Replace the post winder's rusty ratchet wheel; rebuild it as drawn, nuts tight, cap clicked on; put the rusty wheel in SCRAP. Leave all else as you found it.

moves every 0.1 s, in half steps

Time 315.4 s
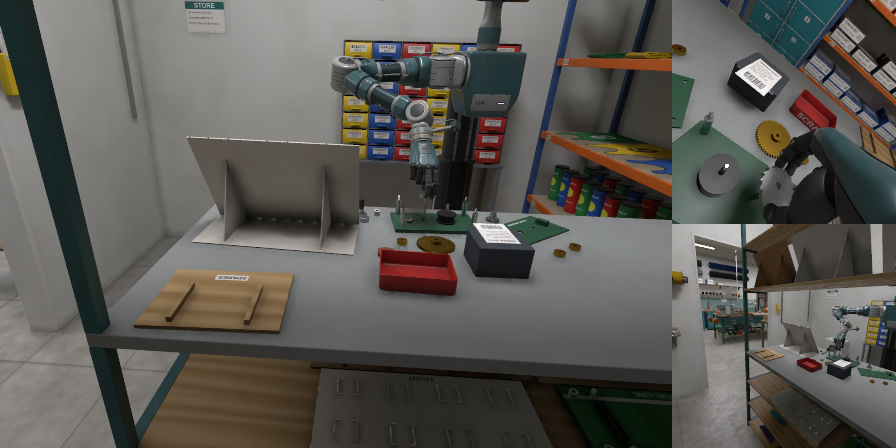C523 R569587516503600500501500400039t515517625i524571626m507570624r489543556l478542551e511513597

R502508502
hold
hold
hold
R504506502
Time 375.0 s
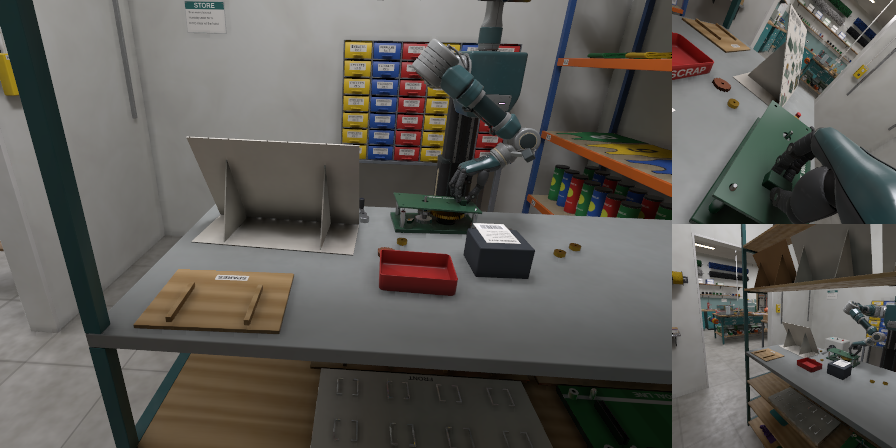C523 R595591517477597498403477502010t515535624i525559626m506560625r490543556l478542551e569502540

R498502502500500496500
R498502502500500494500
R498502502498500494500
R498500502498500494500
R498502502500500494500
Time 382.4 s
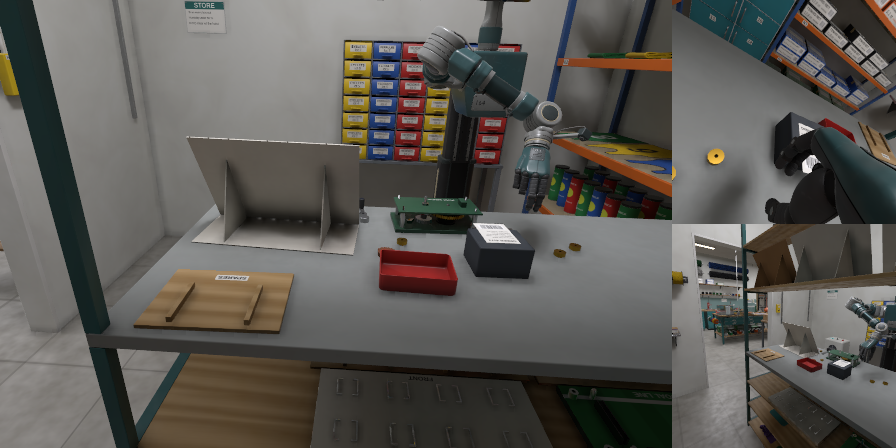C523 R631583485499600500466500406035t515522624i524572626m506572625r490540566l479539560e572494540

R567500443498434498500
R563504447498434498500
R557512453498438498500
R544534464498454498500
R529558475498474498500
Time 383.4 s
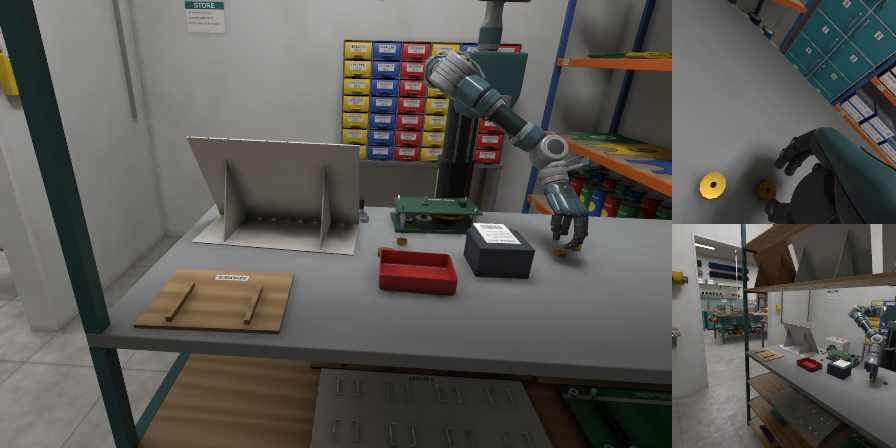C523 R646601471500600499518499402035t515522624i524572626m506572625r490540566l479539560e582510537

hold
hold
hold
R500506502
R500514502e500522500
R502524504e496536502
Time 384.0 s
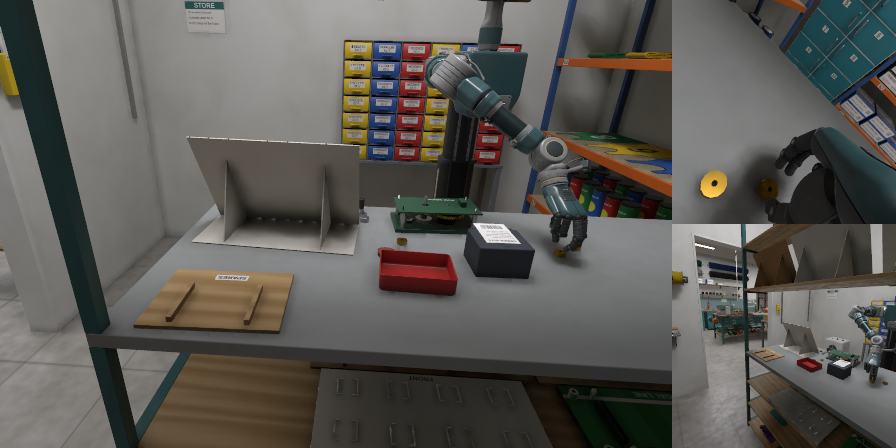C523 R646603471500600499518499402035t515522624i524572626m506572625r490540566l479539560e582512537

R502528504t500502500i500496500m500497500e498540502
R500526504t500505500i500494500m500495500
R500518502i500494500m500495500
R502508502t500504500i500495500m500495500
Rt500504500
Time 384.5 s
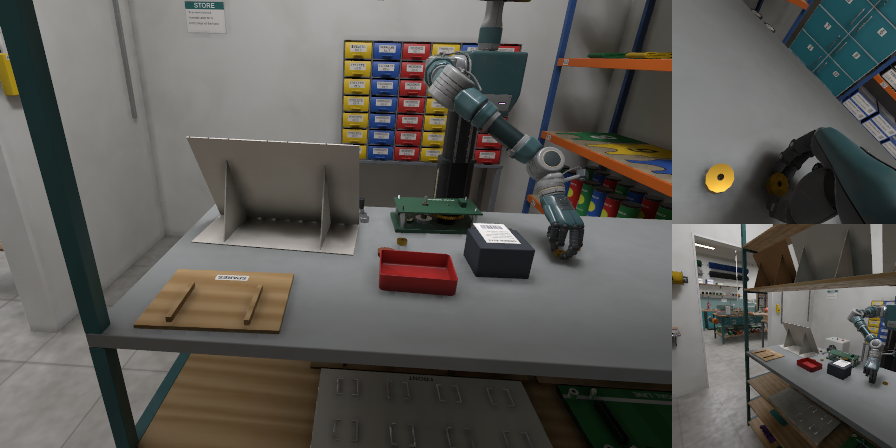C523 R646609472501600499518499402024t515526624i524565626m506566625r490540566l479539560e582518537

Rt501511497i499494498m500495498r500500499l500500499
Rt502526491i498487495m500489495r500500497l500500498
Rt503532487i497483494m499485493l501500497
Rt503527490i498484495m499488495r500500497
Rt503525491r500500497l501501497
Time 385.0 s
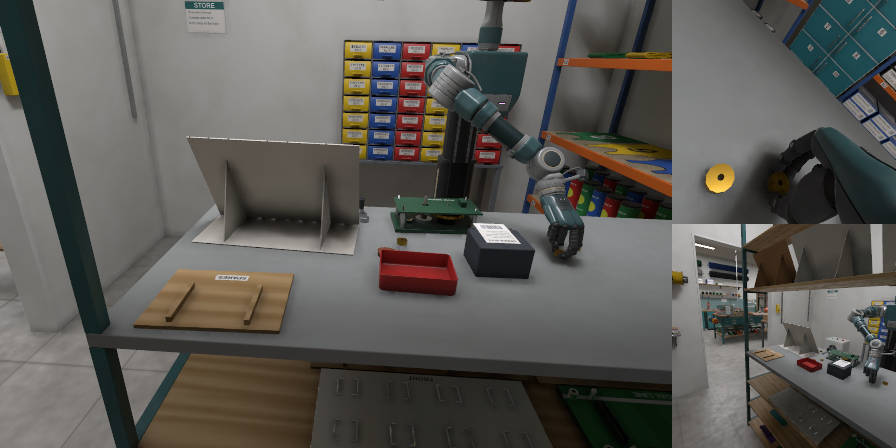C523 R646609472501600499518499402018t515530624i524564625m505563624r490540563l479539557e582518537

Rt503522492i498486496m500490496
R502496502t502516495i498490497m501494498r500500497l500500498
R502488502t502511497i498492498m501496499r500501497l500500498
R502476502t501508498i499494498m500497499l500500498
R502456502t501506499i499495499m500498500r500501497l500501498
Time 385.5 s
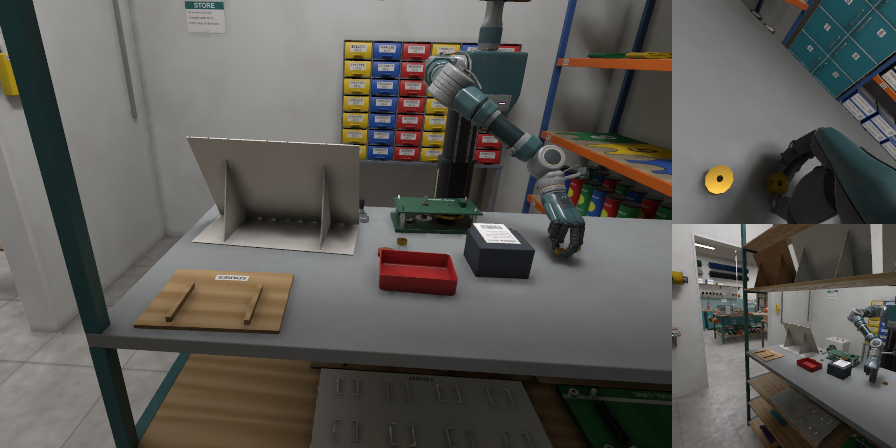C523 R646607472501600499518499402020t515529624i524564626m506563625r490541559l479540553e581516537

R502438502t501504499i500496499m500499500r500501498
R500430504t501504499r500501499l500501499
R500430506t501504499i500497499m500500499r500501501l500501501
R491432510r500500502l500500502
R483436517t501506499i499496499m500499499
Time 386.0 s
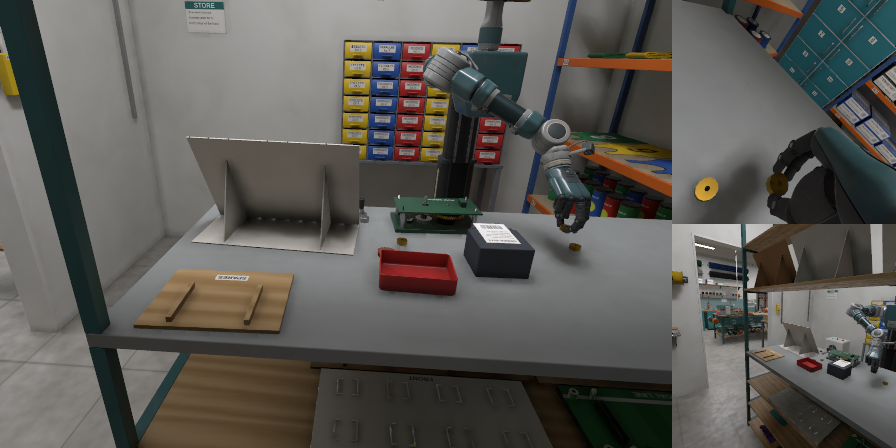C523 R645590472500600499518499402021t515528624i524564626m506564625r490542558l478541553e576506538

R462448532500496500500t501510498i499493498m500496499l501500500
R443462547502492500500t502515496i498491497m500494498r500501499
R427478560502492500500r500501498l500501498
R418492566500492500500i498490497e408480541
R414500570500492502500t501513497i499491498m500495499r499501498l500501498e407488547
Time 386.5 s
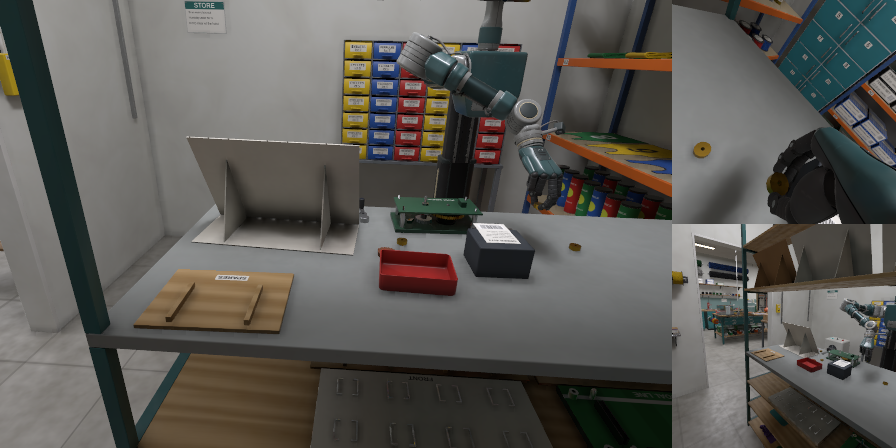C523 R629581484501600499523499403019t515529624i524564625m506563625r490543557l478541552e557497545

R414502570502492502500t501512497m500496499e409492553
R416502570502492500500i499492498e405508563
R418500568502492500500t501509498i499494498m500497499r500500499e404520571
R425500562500492500500t501507498i499495498m500498499
R437500553500492500500t501505499i499496499m500499500r500499501l500499501e435518565
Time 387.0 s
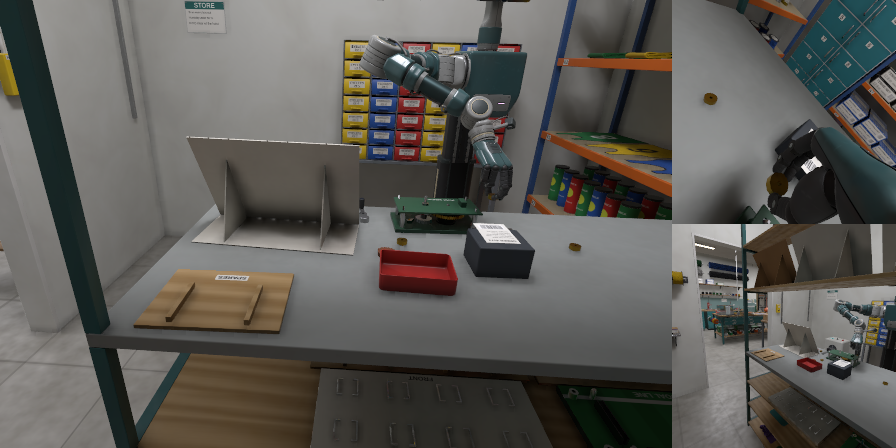C523 R607581501501600499530499405020t515528624i524564625m506563625r490543556l478542551e532500562

R460508536t501504499r500499502l500499502e453522548
R481512519r500499503l501499503e479520523
R496510506i499496499m500499499r500499503e489512509
Rt501504499l501499502
Rt501503500i499497499m499500500r500499502l500499502
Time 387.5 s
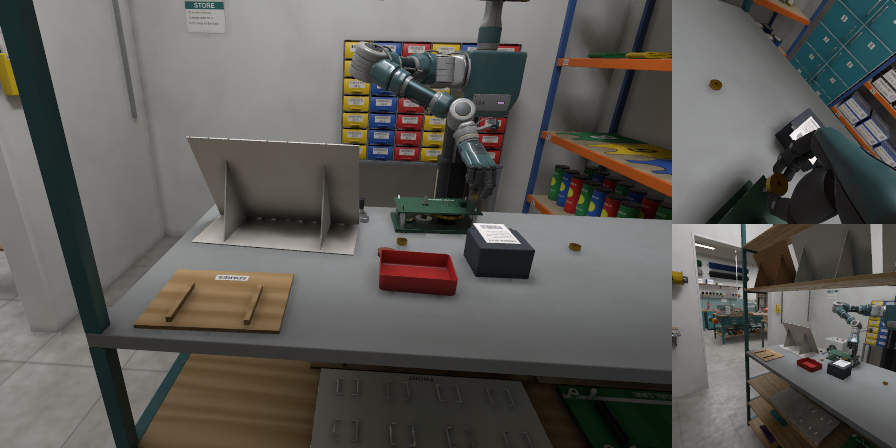C523 R601583506501600499532499405021t515528624i524564626m506563625r490541560l479541554e526503568

Rt501505499i499496499m500499500
Rt502509498i499494498m500498499l501500500
R500498498i499495499m500498499r500501498l500501498
R500498494t501507499
Rr500501498
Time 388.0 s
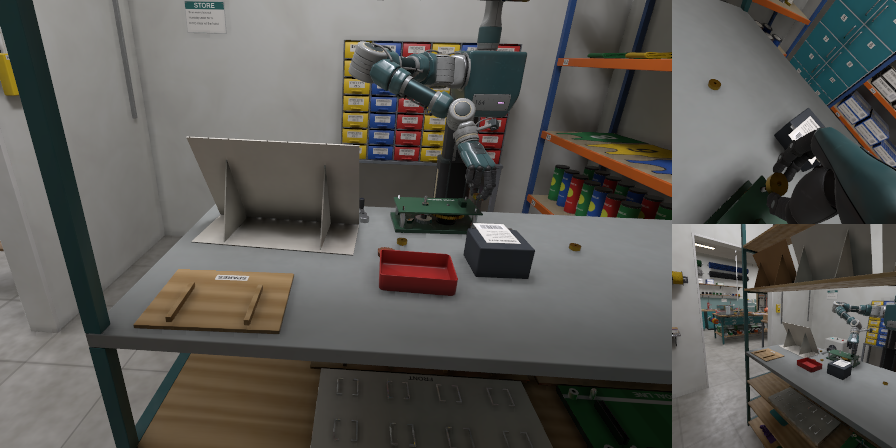C523 R601583505501600499532499405020t516528624i524564626m506563625r490542559l478541554e526503568

R502498500m500499500
Rt501506499
Rt501504499i500496499m501500500r500500501l501500501
Rt500503499
R502506502i500497499r500499502l501499502
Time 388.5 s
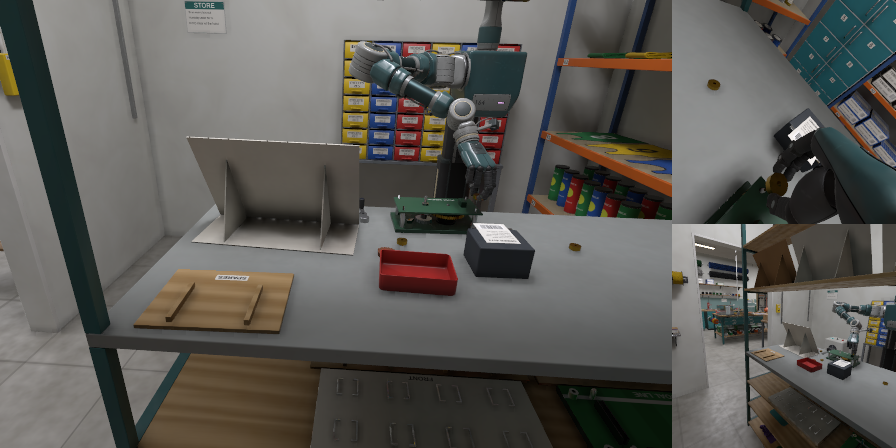C523 R601583505501600499532499405021t516527625i524564626m507564625r490542559l479541554e526503568

R502514502t500503499r500499503l500499502
R502522502m499500500l500499502
R502526500l500500502
R502524502t501507499i499496499m499498500
R502518502t501509498i499495499m500497499r500501498l500501498
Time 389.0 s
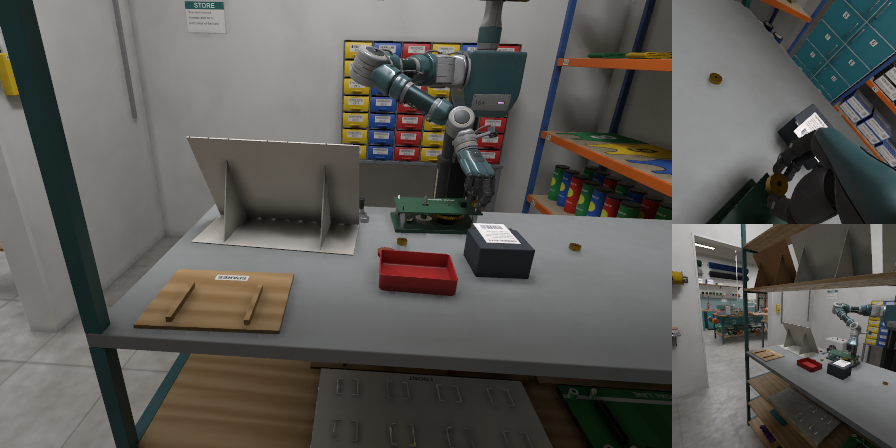C523 R601589505501600499532499405021t515527624i524564626m506564625r490541562l478540557e527506567

R502512502i499494499m500496499r500500497
R502510502t501507499i499495499m500498499r500500497
R502506502t501505499r500501498l501500498
Rt501504499i499496498m500499499r500501499l501500499
Rt501504499i499497499m501500500r500500501l501500500
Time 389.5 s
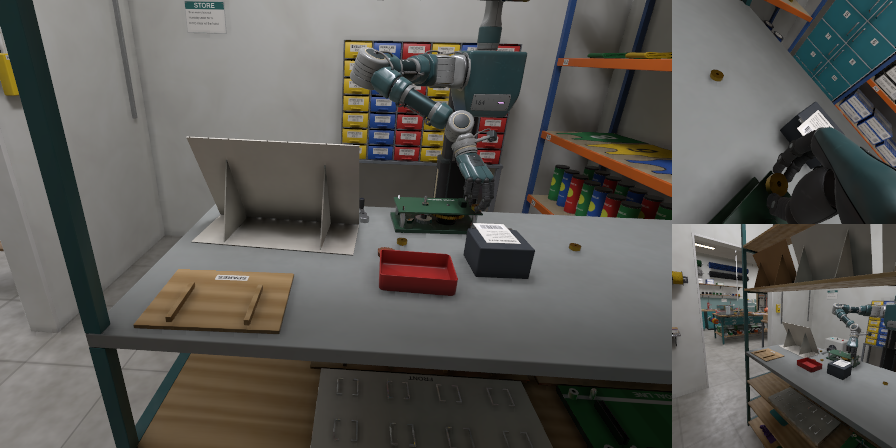C523 R601591505501600499532499405021t515527624i524564626m506563625r490542559l479540554e527507566

Rt501503499r500499502l500500502
Rt501505499i499496499r500499502
Rt501507499m500499500l500500501
R502500502500524502500t501508498i499495498m499498499r500501499l500500499
R502500502500566500500i499495499r500501498l500500498
R504500502500596500500t501506498e542524454
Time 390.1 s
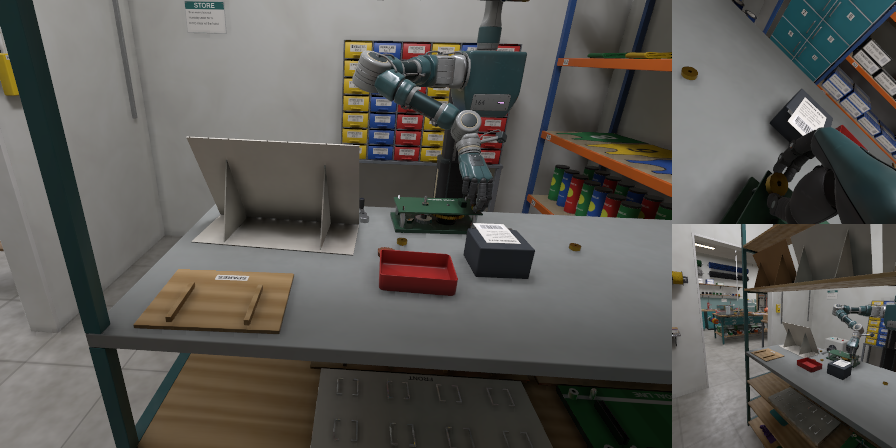C523 R601591505501600499503499400020t515528624i524564626m506563625r490542560l478540554e529510564

R504500502500608500500t501508498i499494499
R504500502500610500500t502510498m500497499r499501498l500501499e573518436
R502498502500610500500t502512497i499494498l500501498
R502500502500610500500r500501498
R504500502502612500500t503510498r500501498
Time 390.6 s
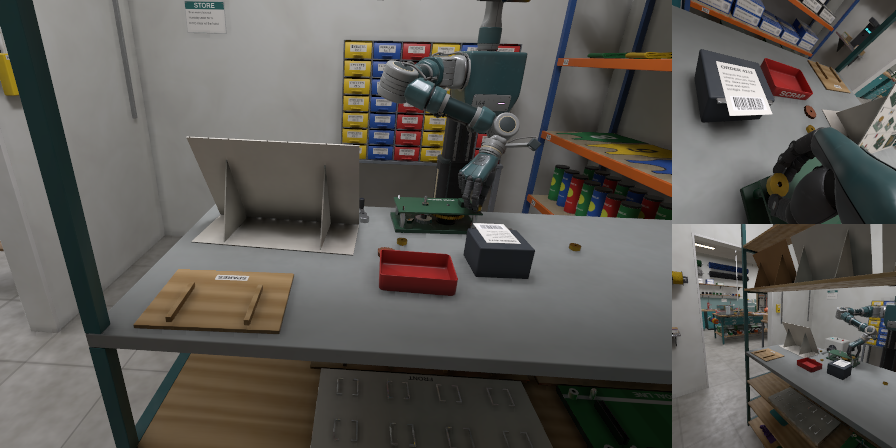C523 R601591505501600499418500442020t514528624i523563625m506562625r490543557l478541552e546515550

R504500502502610500500m500498499e572510460
R504500502502610500500t504509498e574480462
R504498502500610500500e576456464
R504498500500610498500e561464473
R504498500500610498500t503511497m500497499e543488484
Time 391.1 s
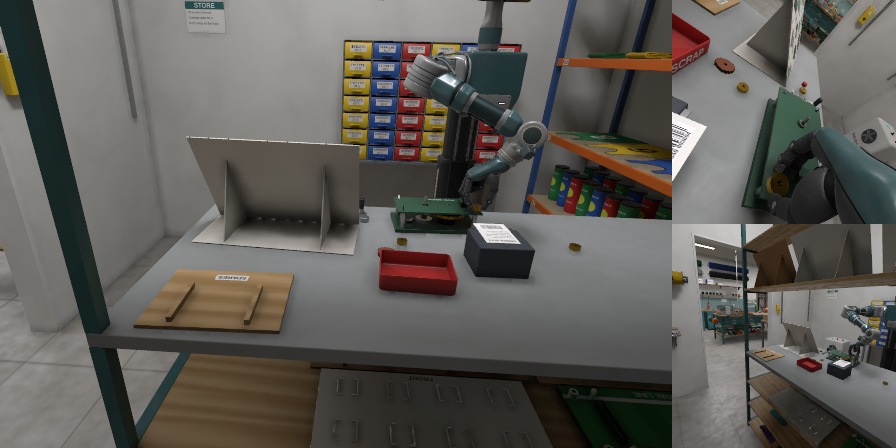C523 R601591505500600499407500536020t515528624i524564625m506563625r490543556l478541551e564511541

R502498498500612498500i499493498
R502500498500612498500t503512497m500496499
R502500500500610498500i499492498
R500500500500610498500e482518509
R500500500498612496500
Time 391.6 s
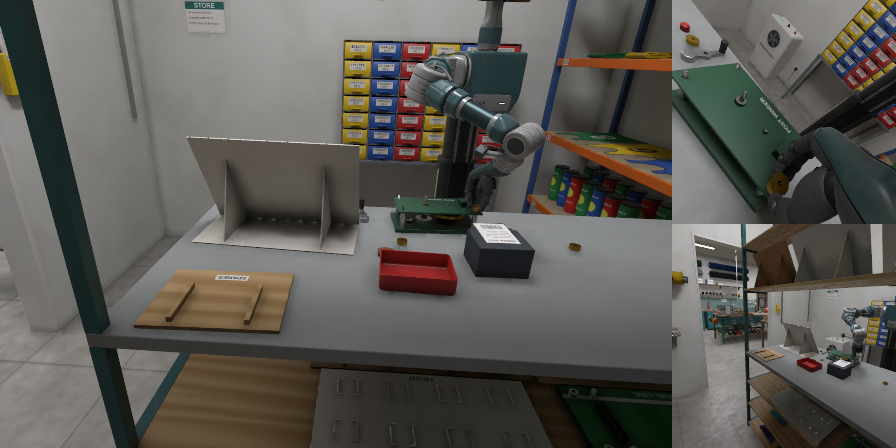C523 R602591505499600500478500598020t514529624i524564626m506563625r490543556l478541551e565516541

R500500500498612498500
R498500500498612498500t504510498i499493498l500500499
R500500498498610498500t504509498i499494498m500497499
R498500500498610496500t504508498
R498500500498612496500m500498499l501500500
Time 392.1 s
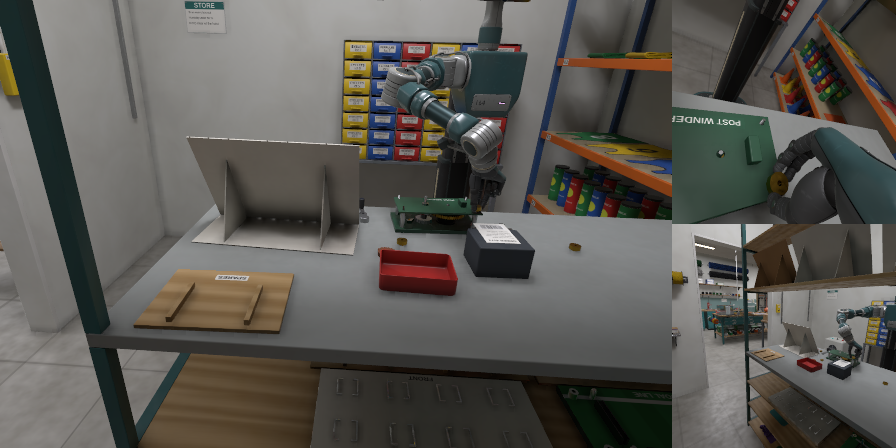C523 R602591505500600500569501572020t516528624i524564625m506563625r490543556l478541551e549519549

R498500500498612498500t502508498l501500501
R498498500498612498500t502509498i499493498m500497499
R496498500498612498500t503512497i499492498m500496499
R498498500498604498500t503513497i498491498m500495499
R498498500498590498500t503512497
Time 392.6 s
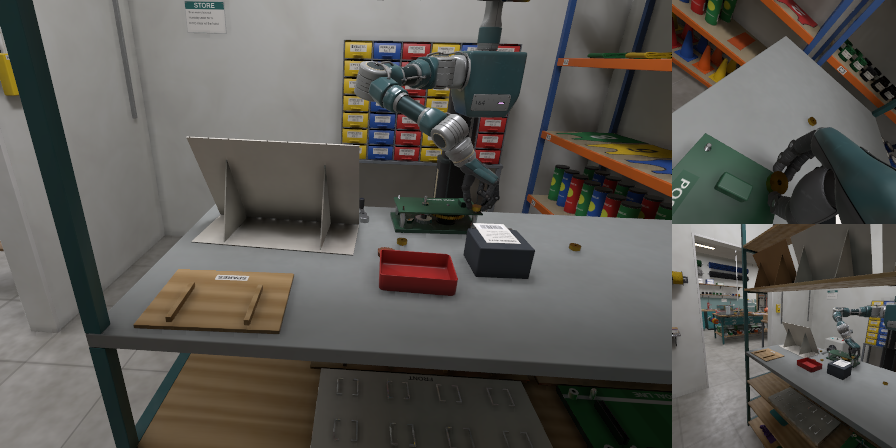C523 R601591504499600501599501485019t516529624i524565626m506563625r490543556l478541551e530516564

R498498502496578498500t503510498i498491498
R500498502496558498500t502508498i499493498m500497499
R502498502498530498500t501505499m500498499
Rt501504499i499494498m500499499r500499501
Rt501503499i499495498r500499502l501499502
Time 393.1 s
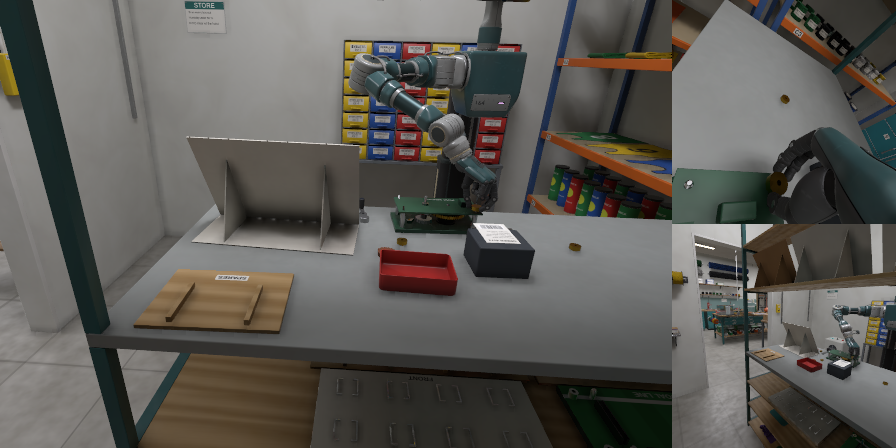C523 R601591504500600500588500453020t516528624i524564626m506563625r490543557l478541551e526511568

Ri499496499r500498503l501499503
R500500502498492500500t500502500i500498500m500499500r500500501l500500501
R502502502500478502500t500501500i500500501m500500501r500501498l500500499
R502502502500454502500t500499500i500501500m500501500r500500498
R502502502500426502500t500498500m500502500r500501498l500501499
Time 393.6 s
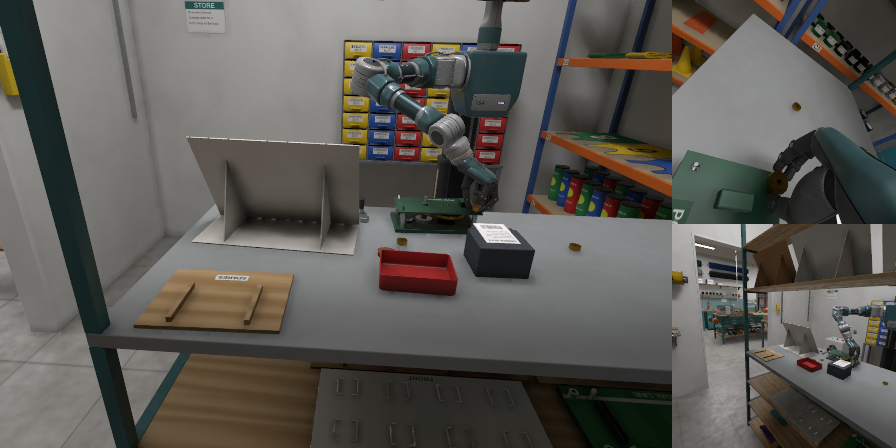C523 R601592504500600499597500475023t516528624i524567626m506564625r490542557l478541552e527514567

R502502504500406500500t500497500i500501499m500503499l500501499
R504500504500394500500t500497500i500501499m500503500
R504500504500390502500t500495500i499505499m500506500r500499502l500500501
R504498502500388502500t499497500i499504500m500506500r500498506l501497503
R504498502500386502500m500504500r500499504l501498505
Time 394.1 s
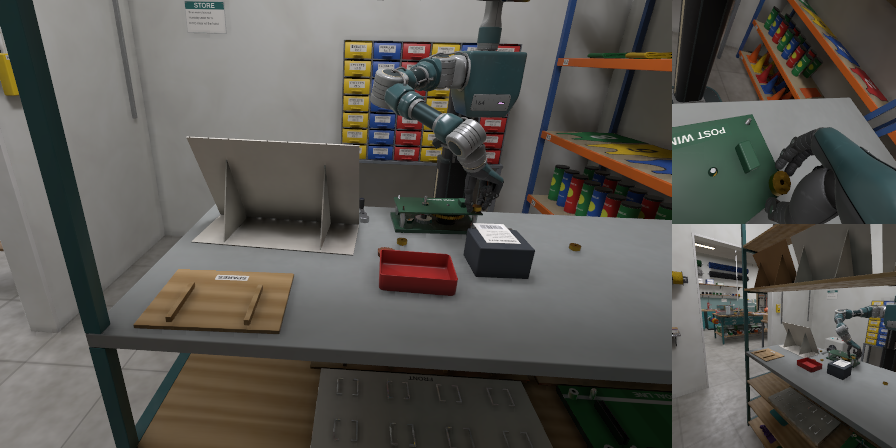C523 R601592505501600499576500565034t516523624i523572625m506572625r490542560l478540553e542520554

R502498502500386502500m500501500r500497504l500499503
R502498502500386504500r500498504l500500502
R502496502500388504500l500500502
R502496502498388504500
R500498502498386504500r500501502
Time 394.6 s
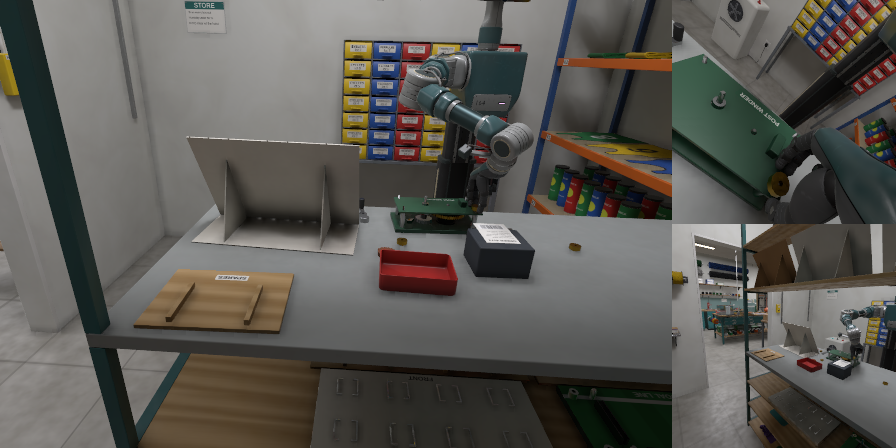C523 R602592505502600500485500599034t515522624i523571626m506572625r490540565l478539557e561520543

R500498500498386504500l500500502e545466480
R500498500498386504500i501501500
R500498500498386502500
R500500500498388502500l501500501
R496502498498388502500
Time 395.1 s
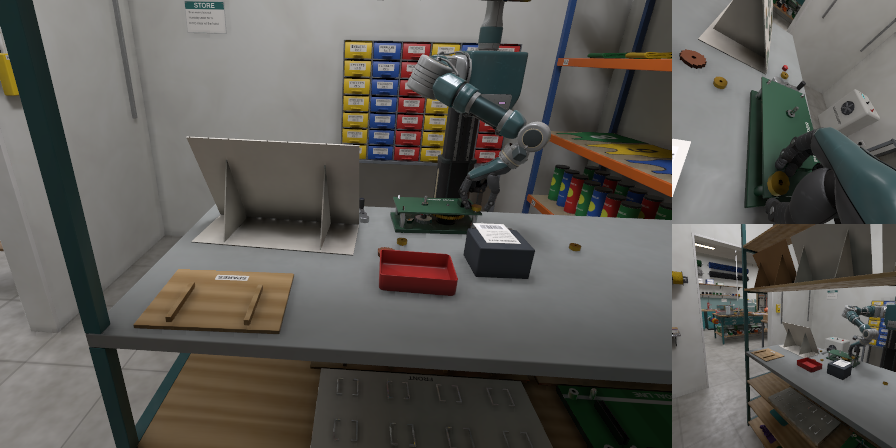C523 R602592505501600500408501539034t515522624i524571625m506571625r490540566l479539559e566511540

R500502500498386502500
R504498502498386502500
R506496504498388502500e461462518
R504496504500388502500
R502498502500388502500
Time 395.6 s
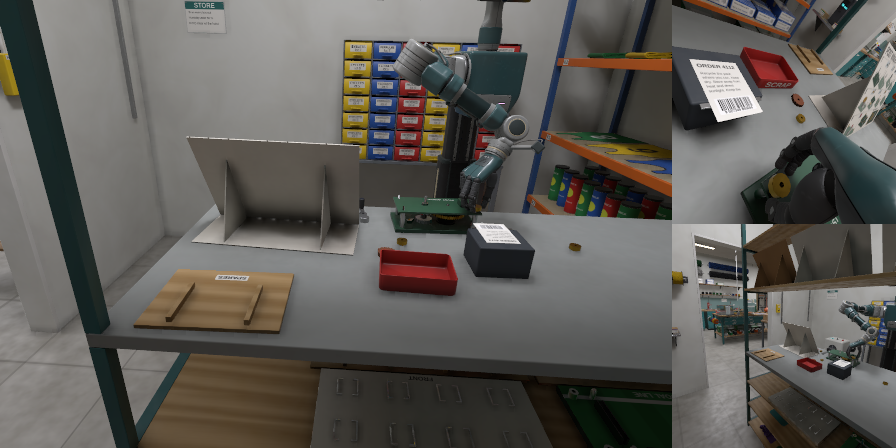C523 R601592505500600500419500442034t515522624i524572625m506572625r490540566l479539560e557502544

R502500502500388500500e418494546
R502500504500388500500e405514559
R500500504498390500500e402528569
R500498502498390500500e410526573
R500498500498390500500t500504500i500496500m500496500
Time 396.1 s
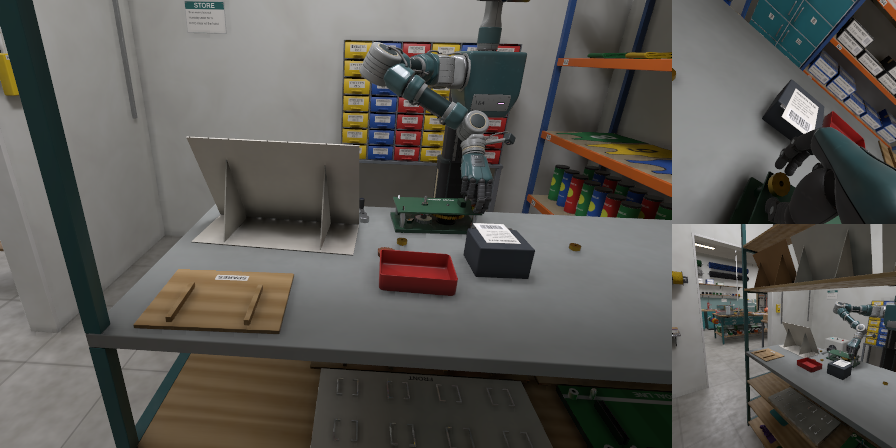C523 R601592505499600500506500400034t515522624i524571625m506572625r490540566l479539560e535504559

R500500500500396500500t500505500i500495500m500495500
R502498500500406498500t500505500i500495500m500495500e493450516
R502496498498438498500t500504500i500495500m500495500
Rt500508498i499496499m500496499r500500499l500500499
R500500502500526498500t502525491i498488496m500489495r500500497l500500498
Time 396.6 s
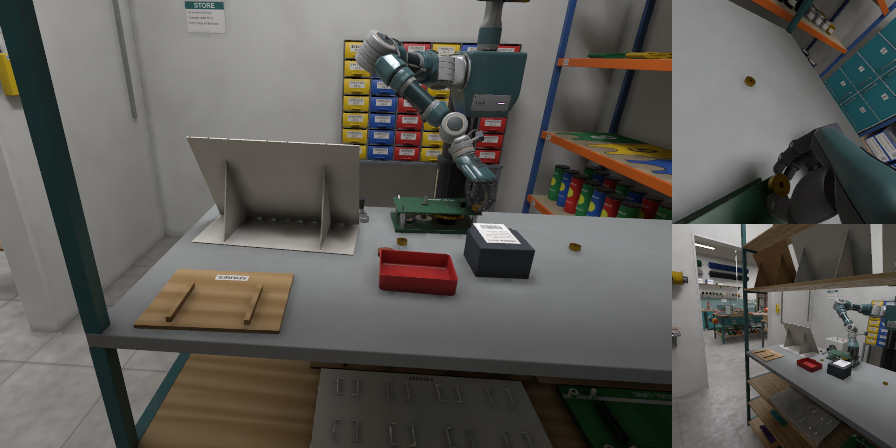C523 R602592505500600499557500418021t515528624i523564625m506565625r490540566l479539559e531497564

R500500500502570498500t504537483i498483493m499484492l500500497
R500498500500596498500t504532486i498486495m499485493r500500497e509552484
R500496498498608500500t503530488i498486495m499484493r500500497l501501497
R502496498498614500500t503527489m500486494r500500497
R502498498500616500500t502524491i498489496m500488495r500500497l501501498e569520438
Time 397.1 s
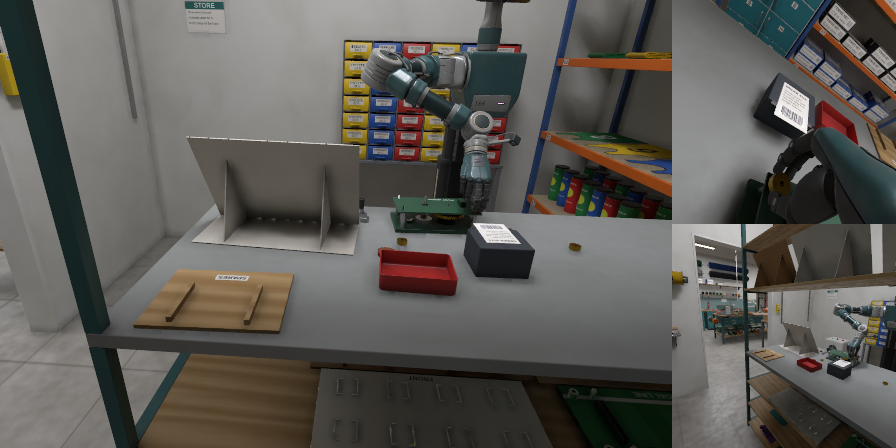C523 R602592505501600499472500404018t515530624i524562624m506564624r490540561l479540555e535508558

R500498498500616500500t502519494i498492498m500491497r500500497l500500498
R500498500500616500500t501516496i499494499m500493498l500500498
R500498500502618500500t501513496i499496499m500495498r500501497l500500498
R500498502502618500500t501511497i500497499m500496499l500501498e572530462
R502498502502616500500t501508498i499499499m500497499e574502464
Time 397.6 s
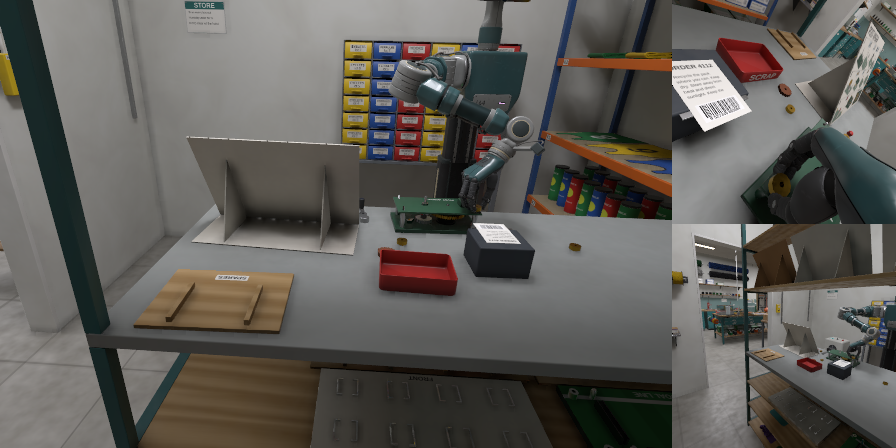C523 R601592505501600499403500476020t515529624i524563625m506565625r490541557l479541552e554515545

R502498502502616500500r499501499e572480468
R502498502502616498500t501510497i499497499m500495498l500501499e557480477
R502498502500616498500t502514496i499495498m500493497r499501499e543492484
R502498502500616498500t502518495i499492498m499491497r500501499e526504491
R502498502500616498500t503521493i499491497m499490496
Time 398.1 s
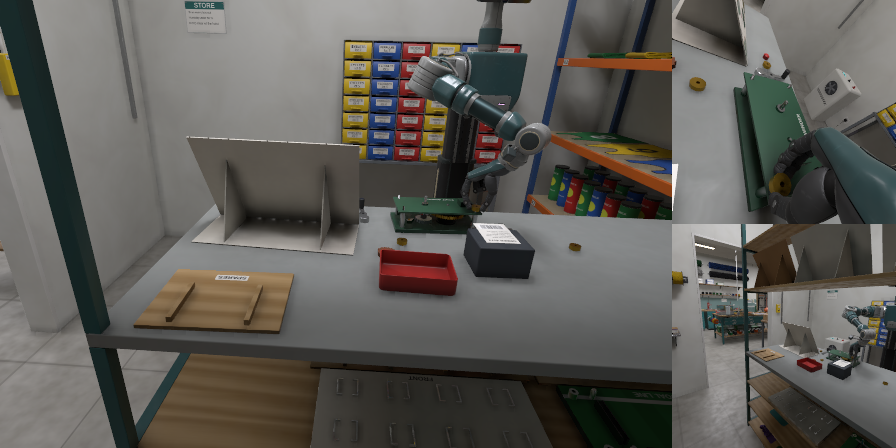C523 R601592504500600499431501572019t514530624i523562624m507565625r490542556l478542551e567512540

R502498504500616498500t503523492i499490497m499489496r500501500
R504502506500616498500t504519494i499492498m499490496
R502500504500614498500t502517494i499493498
R502500502498614498500t501515495i498494498e445512525
R502500502498616498500t500512497i499495499m500492497
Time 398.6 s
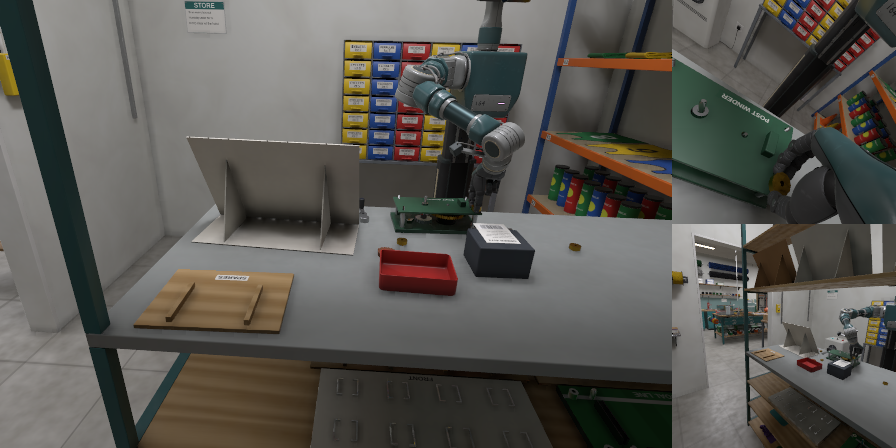C523 R601592505500600499527501596019t516530624i524563625m506565625r490543556l478542551e559518543

R502500502498616498500
R502500500500614498500t500508498i499497499m500495498
R502500500500614498500m500494498
R502500500498616498500t500509498
R500500500498616500500t500511497i499495499m500493497
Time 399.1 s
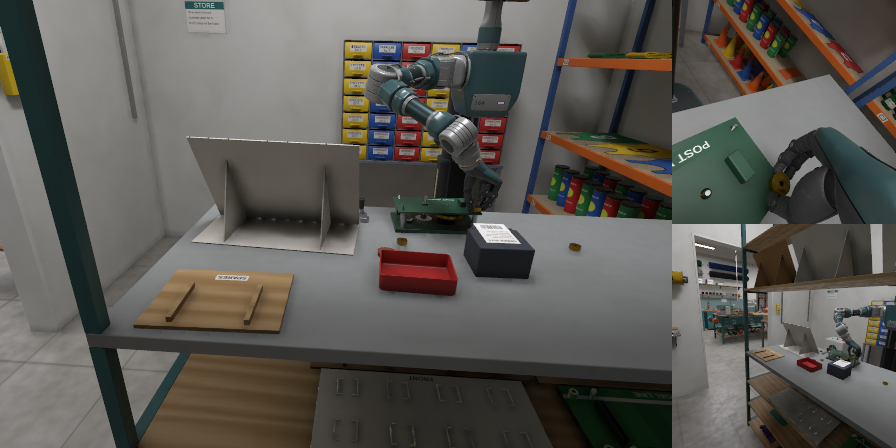C523 R601592505500600500597500525020t516530624i524563625m506565625r490543556l478542551e537518557

R500498498498608498500t500515496i499493499m500491497
R500498498498592498500i499493498
R500500498498578500500t499514496
R502500498498564500500t499510497i499495499m499494498
R502498498498536500500t498509497i499496499
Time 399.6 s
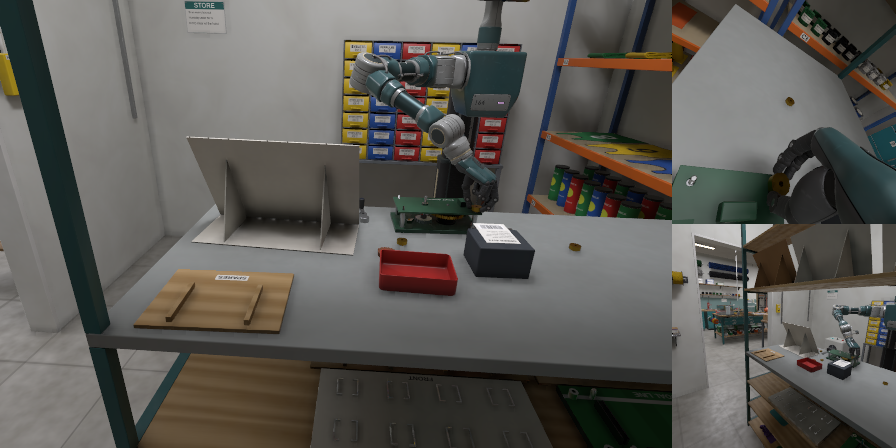C523 R602592505501600500589500454020t516529624i524563625m506565625r490543556l478542551e527511567

R500498498498512500500t498509497i499497499
Rt498508498i499498499m500495498
hold
R500498498498494502500t499506499m500497499
R500500498498480502500t500502500i500499500m500499500
